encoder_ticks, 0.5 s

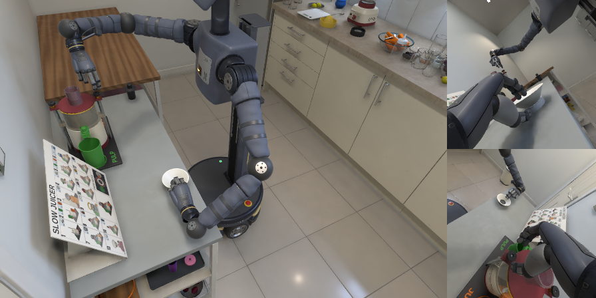R joints 92 39 -78 77 120 -84 -58, 558 -145 1055, 0 0 -100, -15 99 0, 43, tips 15 18 125, 24 75 126, 6 76 126, -10 41 64, -22 40 57. L joints 6 52 -24 66 146 -96 -117, 364 305 776, 0 -81 -59, 0 59 -81, 30, tips 15 -24 124, 23 -69 126, 6 -69 125, -10 -40 66, -21 -39 60. Torso joints 665. Base. Camera 560 1033 1718, -34 -63 -69, -90 44 4
3098,2490,1157,2926,3416,1096,1387,43,15,18,125,24,75,126,6,76,126,-10,41,64,-22,40,57,2116,2635,1777,2795,3710,960,716,30,15,-24,124,23,-69,126,6,-69,125,-10,-40,66,-21,-39,60,665,0,0,2048

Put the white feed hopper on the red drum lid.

3070,2584,1181,3005,3420,1078,1369,36,15,21,125,24,72,125,6,72,125,-10,40,65,-22,40,59,2109,2643,1783,2812,3716,967,724,13,15,-33,124,24,-59,126,6,-60,125,-10,-40,66,-21,-39,60,659,0,0,2048
